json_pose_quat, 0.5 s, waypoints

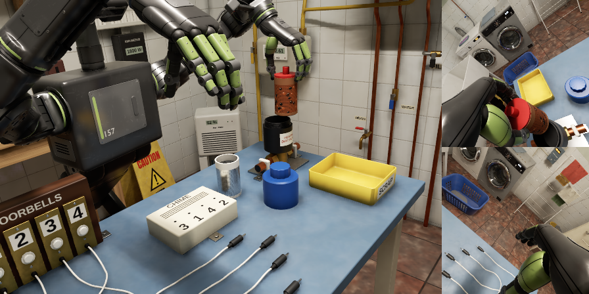R 577 -201 322, 0 0 -100, 100 0 0, 96, tips 15 -12 123, 21 106 124, 4 106 125, -13 107 122, -28 104 102. L 488 217 257, -1 0 -100, -100 -1 1, 50, tips 15 -15 124, 22 -80 125, 4 -79 126, -13 -72 122, -28 -75 109. Base. Camera 888 -551 430, -58 72 -38, 80 60 -9
{"right": {"position": [0.577, -0.201, 0.322], "rotation": [0.000, -0.707, -0.707, 0.001], "gripper": 0.096, "thumb": [0.015, -0.012, 0.123], "index": [0.021, 0.106, 0.124], "middle": [0.004, 0.106, 0.125], "ring": [-0.013, 0.107, 0.122], "little": [-0.028, 0.104, 0.102]}, "left": {"position": [0.488, 0.217, 0.257], "rotation": [0.003, 0.710, -0.704, -0.001], "gripper": 0.050, "thumb": [0.015, -0.015, 0.124], "index": [0.022, -0.080, 0.125], "middle": [0.004, -0.079, 0.126], "ring": [-0.013, -0.072, 0.122], "little": [-0.028, -0.075, 0.109]}, "base": [0.000, 0.000, 0.000]}

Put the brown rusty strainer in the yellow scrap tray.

{"right": {"position": [0.578, -0.202, 0.322]}, "left": {"position": [0.633, 0.206, 0.207], "rotation": [0.004, 0.702, -0.712, -0.001], "gripper": 0.035, "thumb": [0.016, -0.036, 0.120], "index": [0.020, -0.066, 0.123], "middle": [0.004, -0.071, 0.124]}}
